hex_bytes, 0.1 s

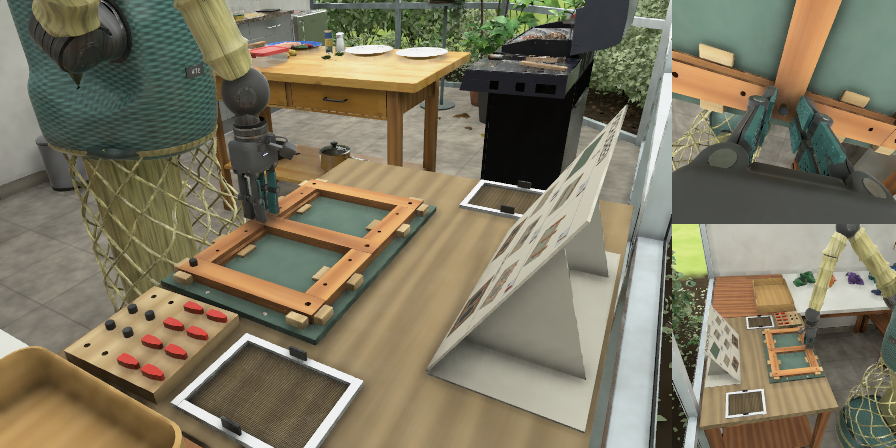R -174 437 888, -1 100 0, -52 0 -86, 28. Base. Camera 493, -3 48 88, 100 5 0

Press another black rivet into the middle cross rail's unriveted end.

80D8997AC800800800BEE800800800
